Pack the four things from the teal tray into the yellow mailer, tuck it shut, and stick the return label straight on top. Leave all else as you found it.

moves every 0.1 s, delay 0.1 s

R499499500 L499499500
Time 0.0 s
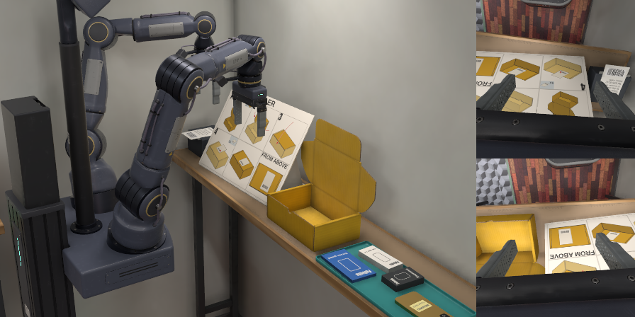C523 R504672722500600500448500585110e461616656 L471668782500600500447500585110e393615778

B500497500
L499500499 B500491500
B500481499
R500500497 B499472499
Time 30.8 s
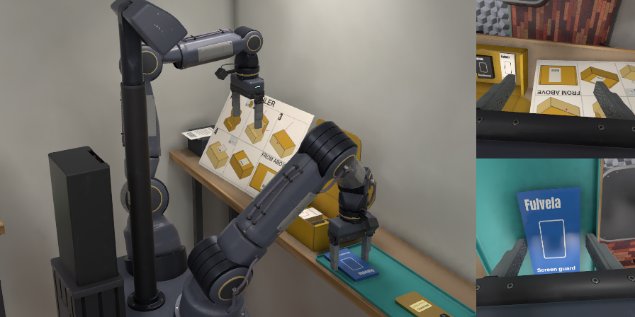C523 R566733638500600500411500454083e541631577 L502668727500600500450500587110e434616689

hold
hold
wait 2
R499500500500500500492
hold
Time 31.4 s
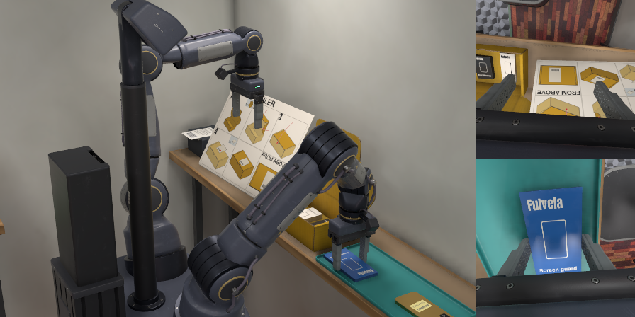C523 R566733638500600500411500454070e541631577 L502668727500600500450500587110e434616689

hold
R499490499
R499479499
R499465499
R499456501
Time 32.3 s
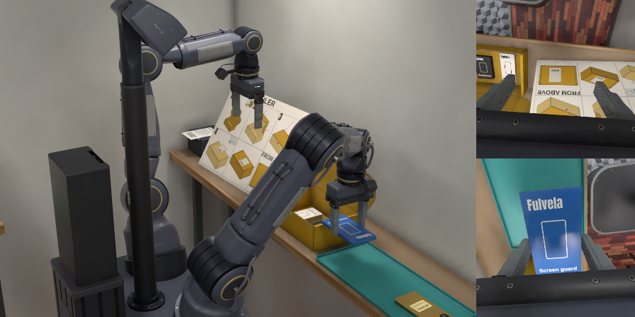C523 R563708647500600500411500454070e534626577 L502668727500600500450500587110e434616689

R480499549500499500500
R480501549
R480501549501499500500
R480501549
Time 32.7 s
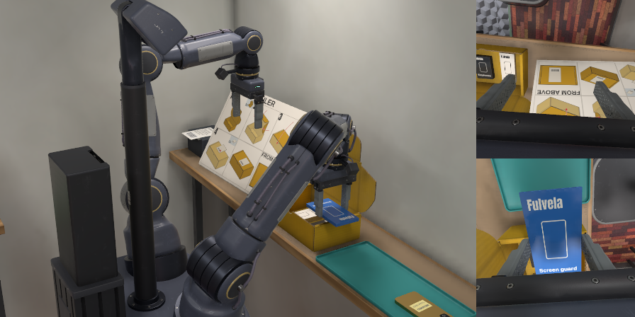C523 R554708668500600500412500453070e536630594 L502668727500600500450500587110e434616689

R480502548500499500500
R481502545500499500500
R484501538501499500500
R489500526
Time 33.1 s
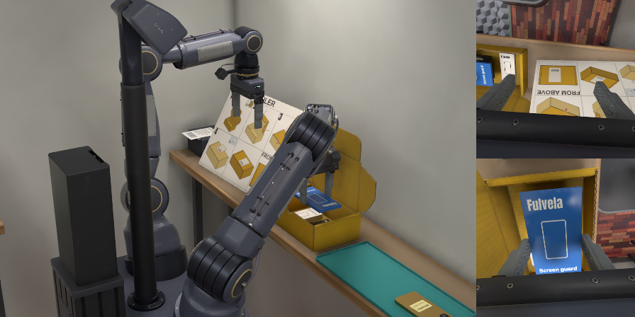C523 R547709688500600500413500451070e534637611 L502668727500600500450500587110e434616689

R494500513
hold
R500499499
hold
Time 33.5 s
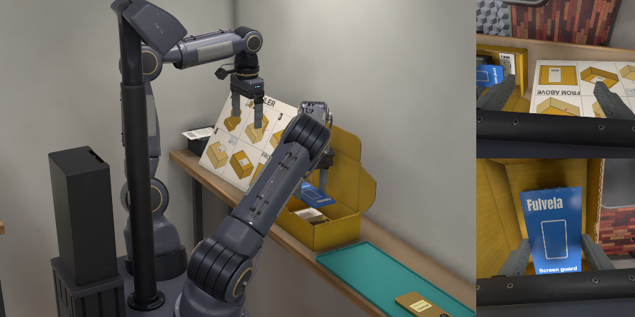C523 R545709691500600500413500451070e533639614 L502668727500600500450500587110e434616689

R500501499
R500511499
R500522498
R500531498
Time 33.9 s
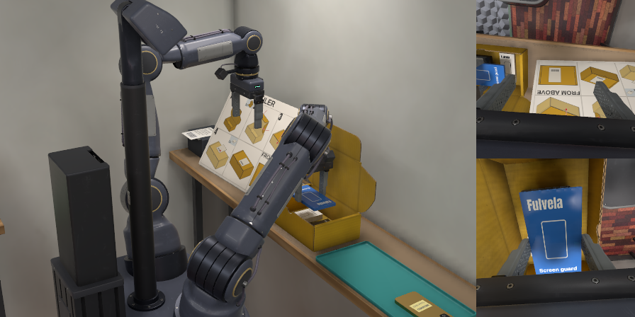C523 R545714691500600500413500451070e533640615 L502668727500600500450500587110e434616689

R499535498500499500500e509512505
R499529499e508511505
R500521499e505508504
R500511499e502505503
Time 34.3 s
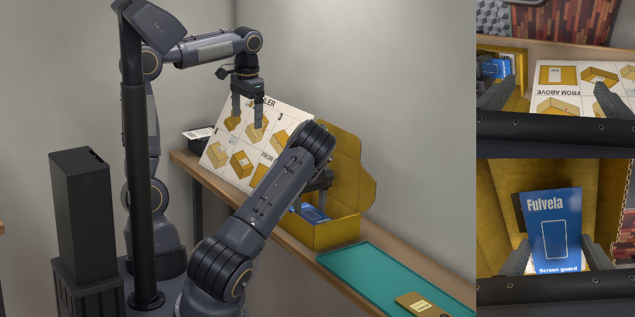C523 R545727691500600500413500450070e536644617 L502668727500600500450500587110e434616689

R500505498500500499513e501503502
R500501498
R499501499
hold
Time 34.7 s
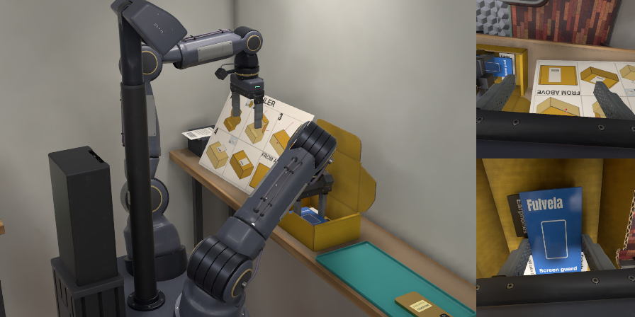C523 R545728691500600500413500450070e536644617 L502668727500600500450500587110e434616689

hold
hold
hold
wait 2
R500487499
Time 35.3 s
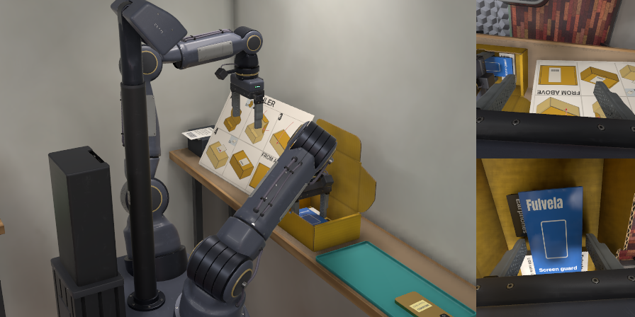C523 R545728691500600500413500450083e536644617 L502668727500600500450500587110e434616689

R500474498
R500461497
R502456494
R509462481
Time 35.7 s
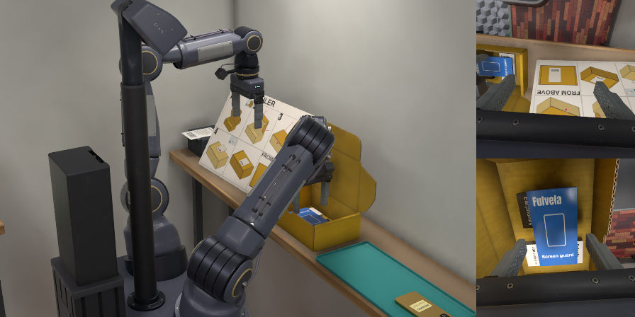C523 R546714690501600500413501450083e534640614 L502668727500600500450500587110e434616689

R517477466
R523492457
R524500454
R524504452
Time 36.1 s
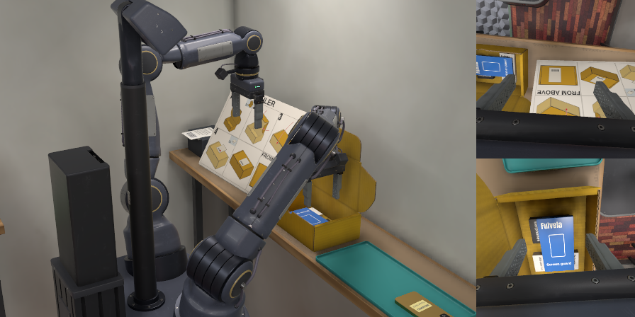C523 R555709674501600500413501450083e537633599 L502668727500600500450500587110e434616689

R523504453
R525505453
R524504454
R524504453
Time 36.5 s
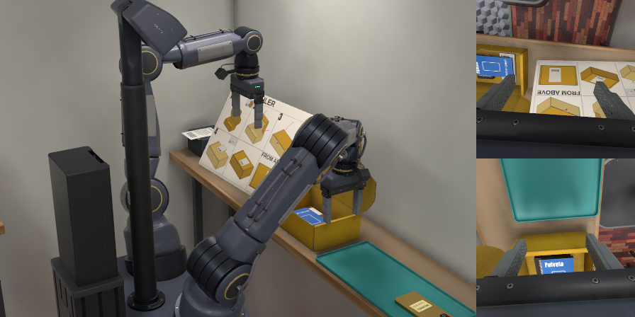C523 R565711654500600500413500450083e538629584 L502668727500600500450500587110e434616689

R524504453500499500500
R524505453
R524504454
R524504454
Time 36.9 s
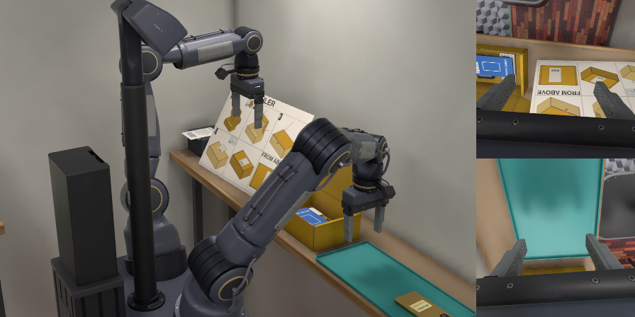C523 R576713634500600501414501450083e537627571 L502668727500600500450500587110e434616689

R523504454
R523504454
R524504453
R524505453
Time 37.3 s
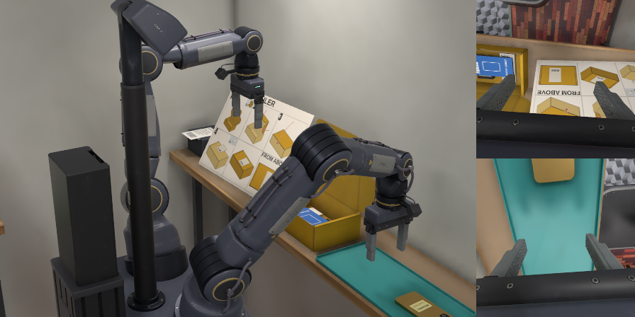C523 R586715615500600500414500450083e535627562 L502668727500600500450500587110e434616689

R524505453
R524504453
R523503457e505506485
R519503464
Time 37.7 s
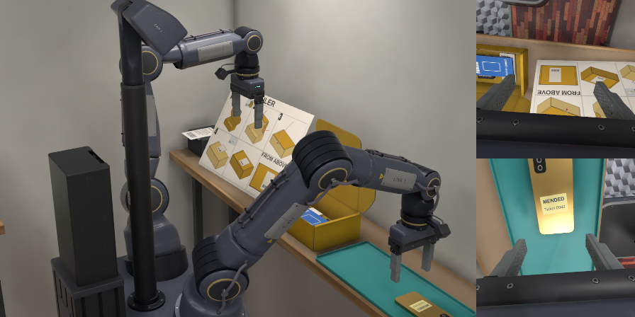C523 R597717595500600500414500450083e536629555 L502668727500600500450500587110e434616689

R513503474500499500500
R506501487
R501499496
hold
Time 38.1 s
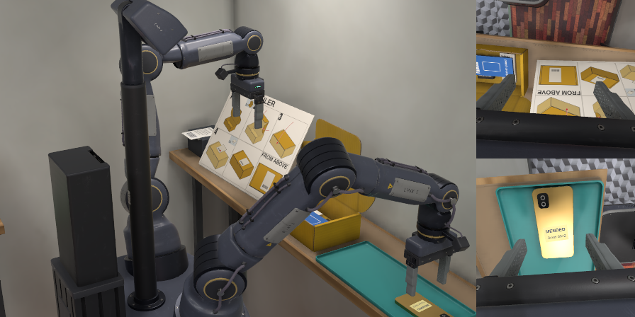C523 R600718588500600501414500449083e537630553 L502668727500600500450500587110e434615689

hold
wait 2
R498499501
hold
hold
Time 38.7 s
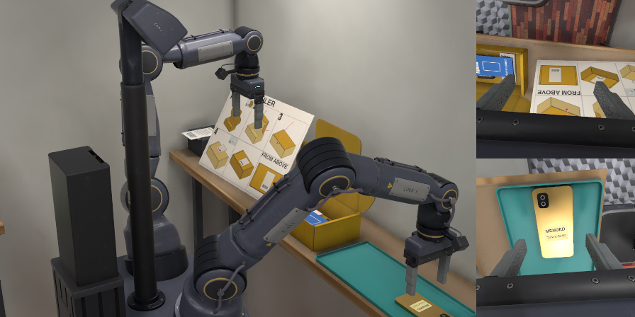C523 R600718588500600500414500449083e536630553 L502668727500600500450500587110e434615689

hold
R499511499
R499521499499501500500
R499524499
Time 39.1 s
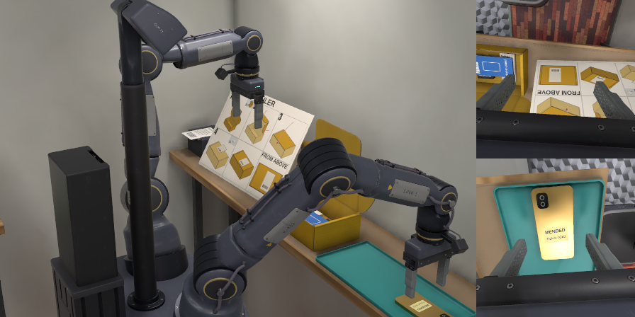C523 R600722588500600500414500449083e538631553 L502668727500600500450500587110e434615689

R499522499
R498519498
R499516499
R500511500
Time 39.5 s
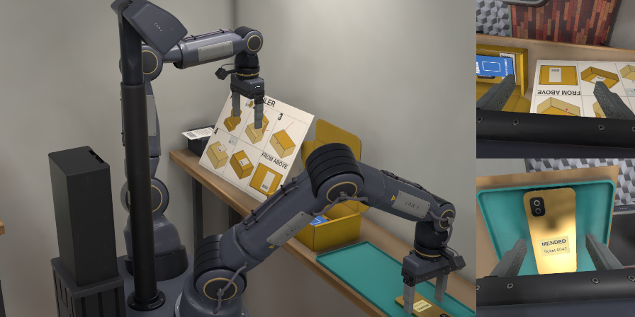C523 R600731588500600500414500450083e541633554 L502668727500600500450500587110e434615689

R499505500500500500474
R499502500
hold
R499500500
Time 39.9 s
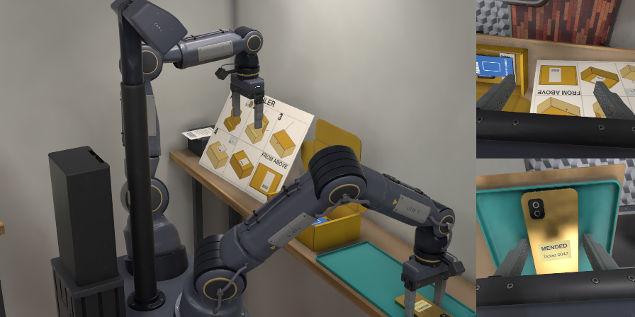C523 R600733588500600499414500450066e542634554 L502668727500600500450500587110e434615689

hold
hold
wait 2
R499490500
R499479500
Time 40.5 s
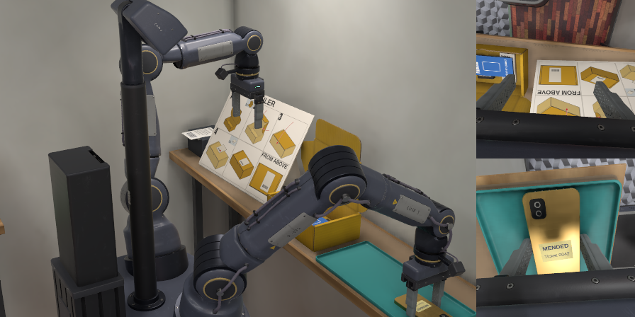C523 R600732588500600499414499450066e542634554 L502668727500600500450500587110e434616689

R499464500
R498453502
R493452511
R488459522
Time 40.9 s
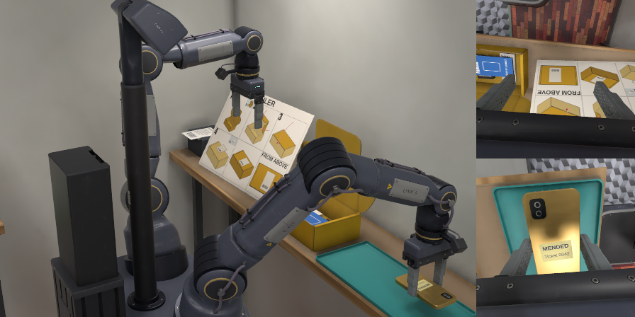C523 R599715590500600500414500450066e535628554 L502668727500600500450500587110e434615689

R481474535
R476488544
R474498547
R474500548
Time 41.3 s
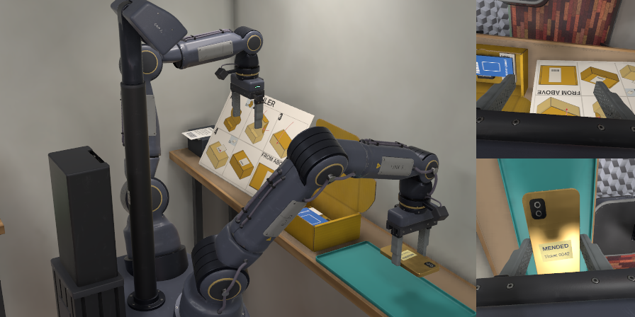C523 R590708607500600499414500450066e533626559 L502668727500600500450500587110e434615689

R474500547
R474500547
R474500547
R474500548501501500500
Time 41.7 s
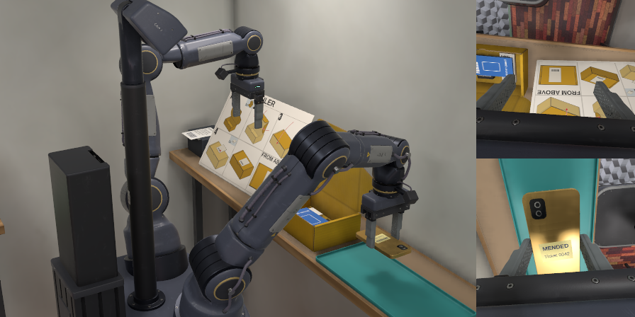C523 R579708628500600499414499450066e535626567 L502668727500600500450500587110e434615689

R473500548
R474500547
R474500548500500500500
R475500546e506510532
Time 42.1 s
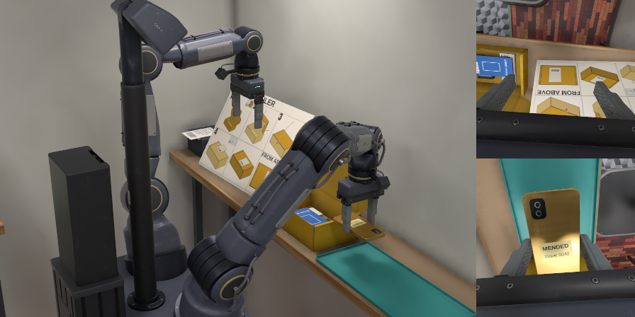C523 R568709648500600499413500451066e537628580 L502668727500600500450500587110e434615689

R473501548
R474501546
R474500547
R474500548
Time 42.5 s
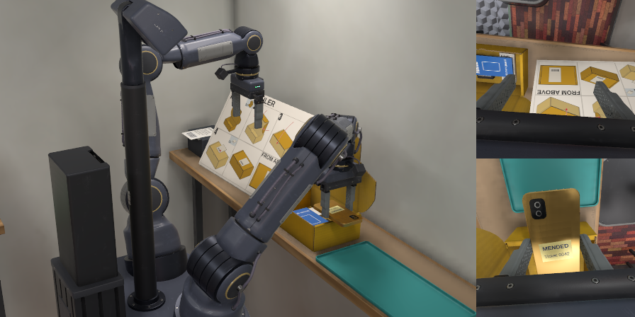C523 R557710669500600499413499451066e538633596 L502668727500600500450500587110e434616689

R475500546
R476500544
R480500535
R485500525501501500500
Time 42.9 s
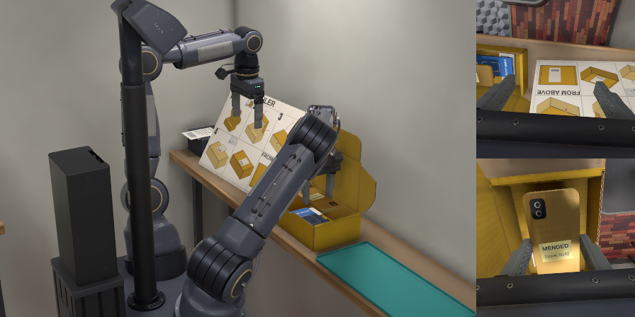C523 R547710688500600499413499451066e534638612 L502668727500600500450500587110e434616689

R492499512
R498499503
hold
hold
hold
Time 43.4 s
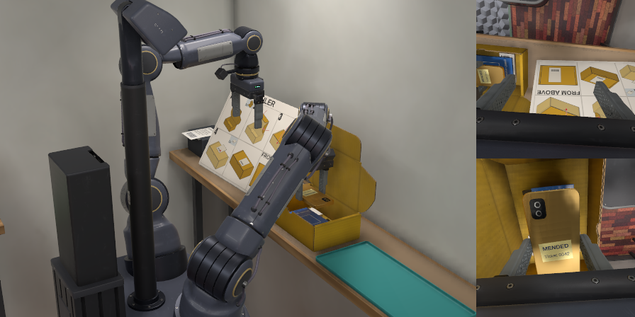C523 R546710692500600500413500451066e533640615 L502668727500600500450500587110e434616689

hold
R500498498
R500498497
hold
R500499498
hold
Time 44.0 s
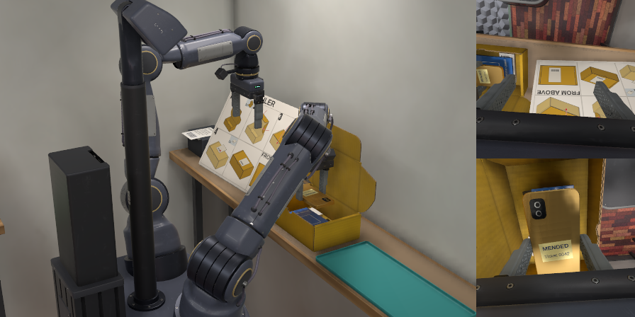C523 R546710691500600500413500451066e534639615 L502668727500600500450500587110e434616689

hold
R499509499
R499519499
R499527498
R499528498500499499500
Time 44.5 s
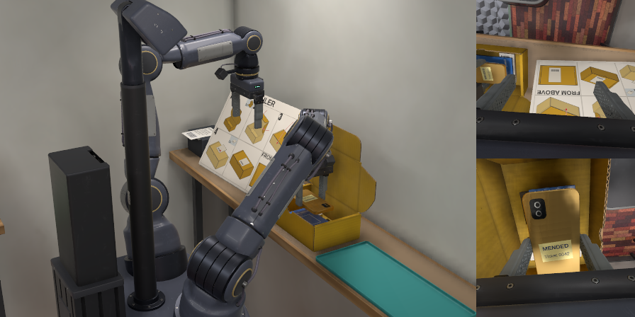C523 R546717691500600500413500451066e535641615 L502668727500600500450500587110e434616689

R499525498
R499516498
R500508498
R500505499500500500511
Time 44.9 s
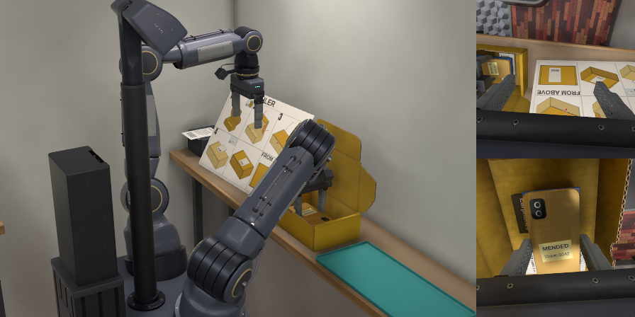C523 R545726691501600499413500451066e536643617 L502668727500600500450500587110e434616689

hold
R499500499
hold
hold
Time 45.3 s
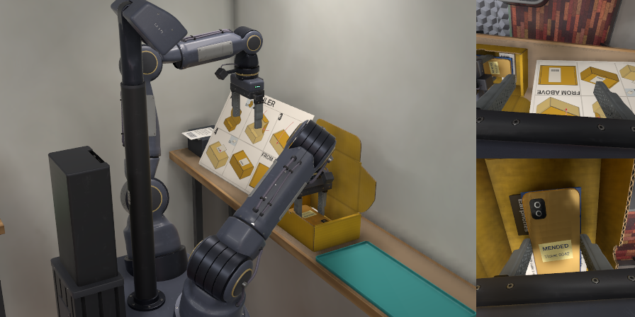C523 R545726691501600499413500451077e536644617 L502668727500600500450500587110e434616689

hold
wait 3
R500490499
R501482496
R506483486
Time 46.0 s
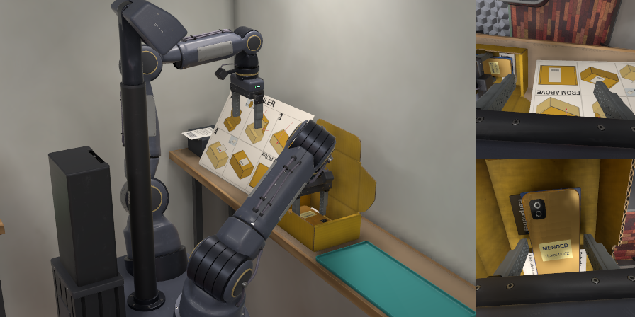C523 R546724691501600500413500451077e535642616 L502668727500600500450500587110e434616689

R513490475
R518495467
R519498465
R517499467e510493473
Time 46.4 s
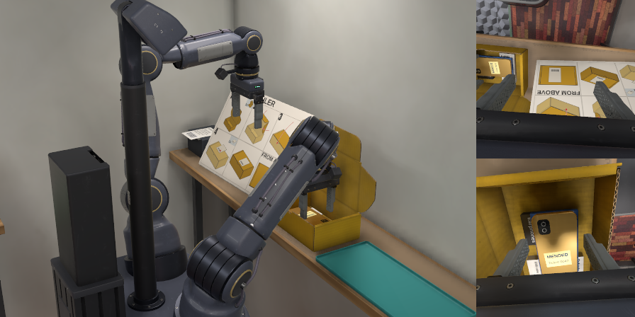C523 R551720680501600500413500451077e538637605 L502668727500600500450500587110e434616689

R514499472
R511499479
R508499484
R506499488
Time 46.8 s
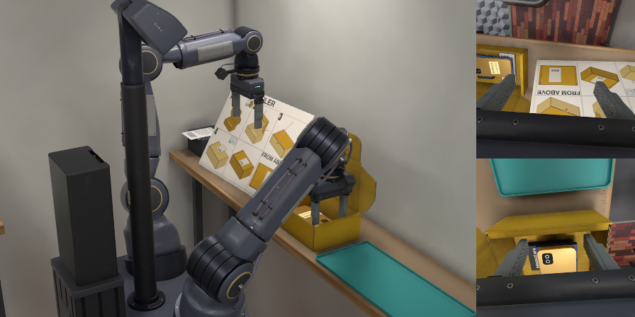C523 R557720670501600500413500451077e540635597 L502668727500600500450500587110e434616689

R506499489
R504500492
hold
hold
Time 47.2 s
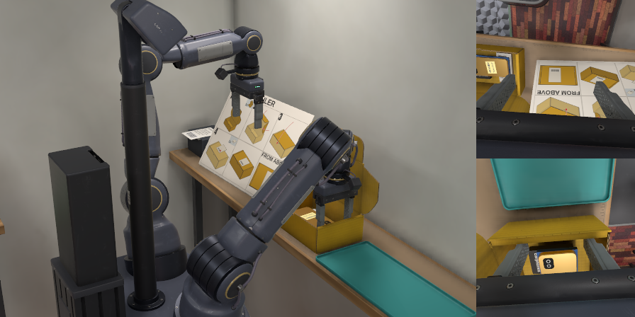C523 R559720667500600500413500451077e541635595 L502668727500600500450500587110e434616689

hold
R499487501 L506498496501504500460
R499473502501500500460 L513497493502509499460
R503460499504500502460 L520496490503514499460
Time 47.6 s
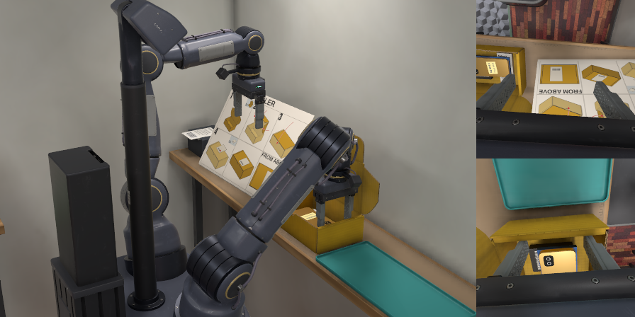C523 R559715667500600500413500451077e539633594 L505668726500600501456499590110e435616689

R509453493506500504460 L525496488503517499500
R517452486509500506500 L528495487503519499500
R522454482512500507464 L528495487504519499500
R524456480513500507500 L528495487504518499500
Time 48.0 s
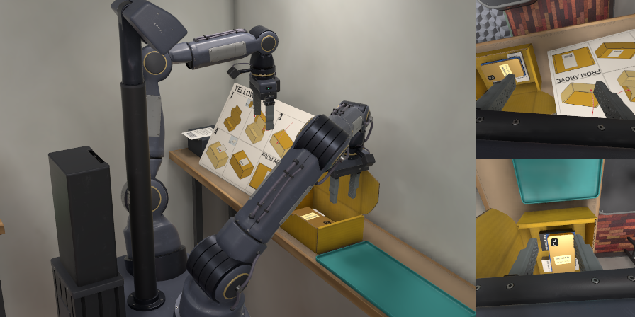C523 R566695662493599513413500451035e539630583 L517666721502600506481495598110e442616690

R525457482513500507500 L528495487503519499500
R530461488514500508500 L528495487503519499460
R534469497514500508500 L528495488504519498460
R530485506511500507500 L528495488504519498460
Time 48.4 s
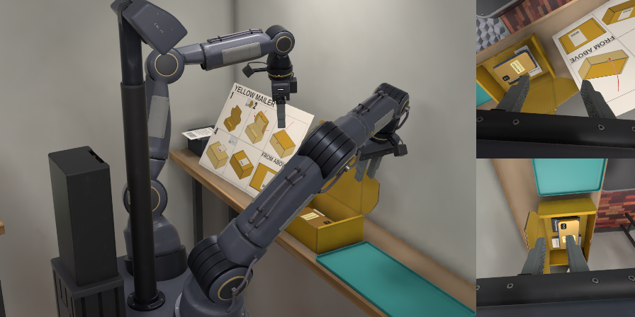C523 R579679658482593533413500451028e542632576 L529664716506599510509490599057e451617690

R524496511508500505500 L528495488503519499460
R512501509 L527495487503519499460
L528495487504519499472
L527495487504519499500
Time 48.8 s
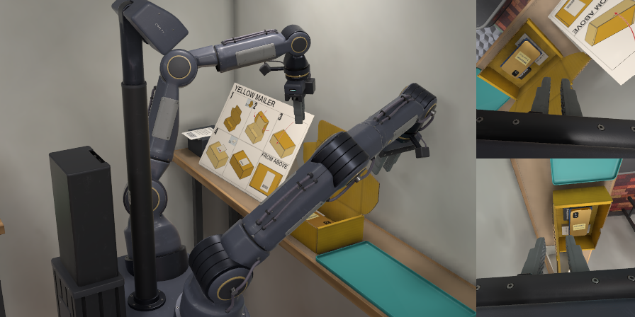C523 R585678661478589539413500450028e547637580 L542662711510599512537485592000e460620689

R499500499 L528495487503519499500
L528495487503519498500
L528495487504519498500
L527495487504519499500
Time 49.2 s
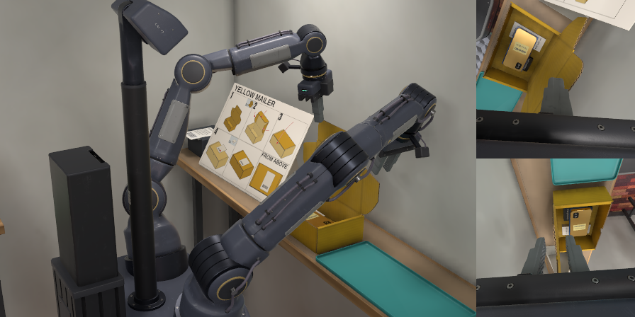C523 R585678661478589539413500451028e547637580 L554660706515598514561480577000e469623688

L528495487503519499500
L528495488503519498500
L526495488503518498500
L521496489503515499500
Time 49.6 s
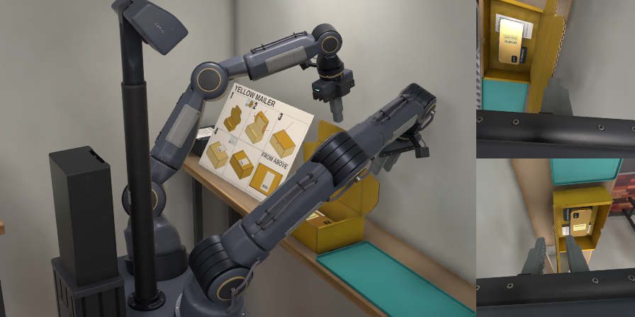C523 R585678661478589539413500451028e547637580 L566658700521597513579476556000e480628685

L515497493502510499500
L508498496501505499500
hold
hold
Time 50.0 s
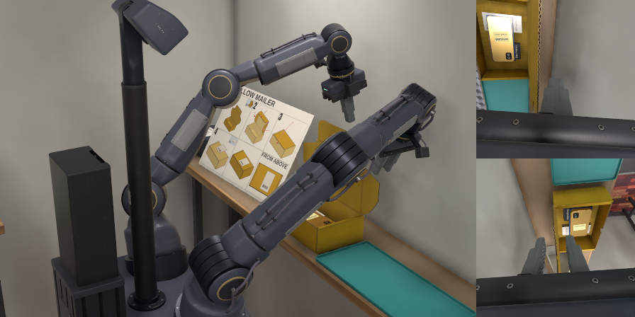C523 R585678661478589539413500451028e547637579 L571658698523597513584474548000e485631683

hold
R499499500
hold
L498499501
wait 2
L498500499
